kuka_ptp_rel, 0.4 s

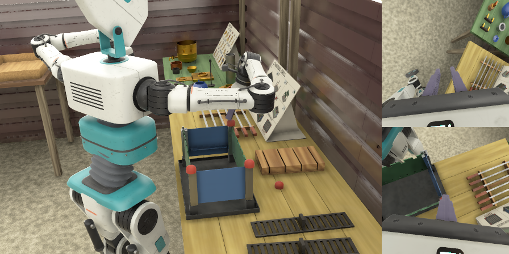R joints 84 54 -79 97 -74 87 -62, 456 -205 213, -9 34 -94, 96 26 0, 0. L joints 136 76 -123 124 -85 85 124, 405 341 274, 24 0 -97, 95 -20 24, 34. Torso joints 393. Base. Camera -834 -1138 920, 68 60 -43, 64 -76 -6

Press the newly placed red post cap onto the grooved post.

R: PTP_REL {A1 1.12, A2 0.29, A3 0.36, A4 0.40, A5 0.52, A6 1.36, A7 1.74}
R: GRIP(40.0)
L: PTP_REL {A1 0.02, A2 0.24, A3 -0.02, A4 0.21, A5 -0.13, A6 0.02, A7 0.02}
